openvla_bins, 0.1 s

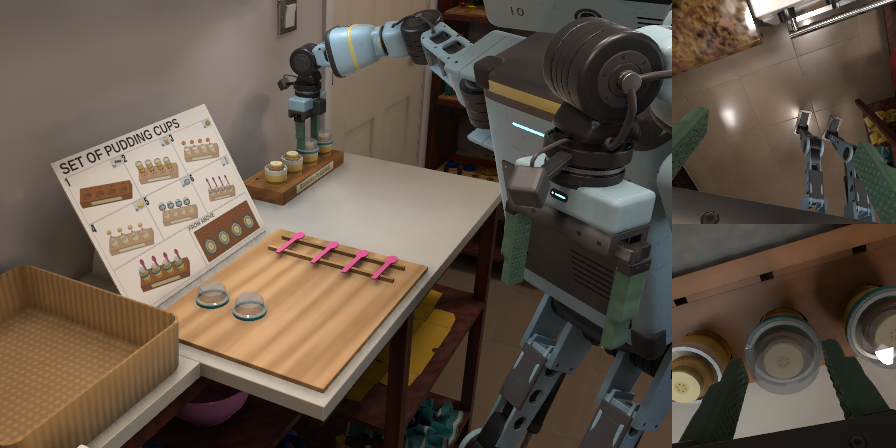R -72 -214 1857, -1 90 44, 48 -38 79, 58. L 201 68 649, -2 90 43, -51 -38 77, 110. Base. Camera 1560, 2 -90 -43

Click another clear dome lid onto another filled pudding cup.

128 120 119 128 128 128 152 128 128 128 128 128 128 255 128 128 128
